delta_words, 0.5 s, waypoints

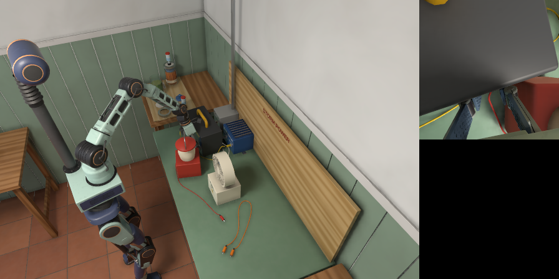R -146 1285 1300, 29 94 -15, 38 -26 -89, 29. Base. Camera 2149, -4 69 73, 100 5 0

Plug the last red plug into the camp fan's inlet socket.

R left 21 up 131 near 5 tipaway 3 tipleft 1 open 1 B500500500
